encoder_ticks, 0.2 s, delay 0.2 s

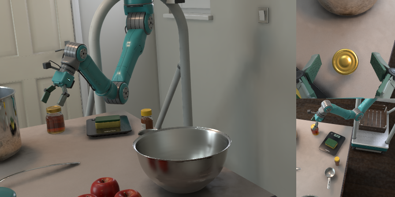R joints 48 43 91 -12 -96 -166, 791 -616 1027, 25 -58 -77, -92 -39 0, 96. Camera 2477 -962 1436, -89 40 -24, 42 90 -7
2595,2537,3087,1913,952,159,96

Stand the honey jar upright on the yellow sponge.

2596,2505,3075,1914,995,167,96
